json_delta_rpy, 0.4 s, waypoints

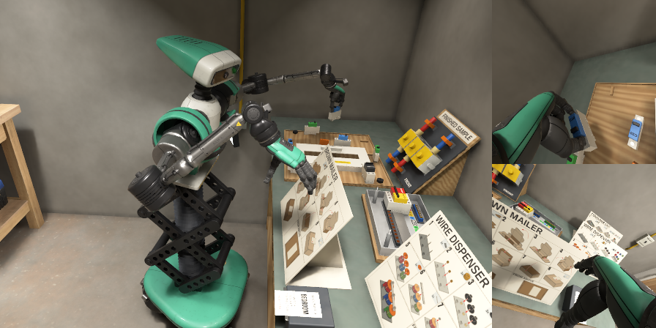R 431 -406 310, 0 0 -100, 100 0 0, 96, tips 15 -12 123, 21 106 124, 4 106 125, -13 107 122, -28 104 102. L 562 558 187, 1 0 -100, -59 -81 0, 25, tips 14 -19 124, 15 -74 126, 6 -45 63, -10 -43 56, -22 -42 51. Base. Camera 489 -1235 826, -18 85 -49, 97 22 3

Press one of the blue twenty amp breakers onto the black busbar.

{"right": {"position": {"x": -0.2, "y": -0.2, "z": 0.0}}, "left": {"position": {"x": -0.1, "y": -0.2, "z": 0.3}, "grip": 0.11, "thumb": {"thumb_x": 2.0, "thumb_y": -19.9, "thumb_z": -4.5}, "index": {"index_x": 2.3, "index_y": 19.1, "index_z": -5.1}, "middle": {"middle_x": 0.0, "middle_y": 0.3, "middle_z": -0.1}, "ring": {"ring_x": 0.3, "ring_y": 0.3, "ring_z": 0.0}, "little": {"little_x": 0.7, "little_y": 0.8, "little_z": 0.6}}, "base": {"forward": 0.0, "left": 0.0, "turn_left": -5.6}}
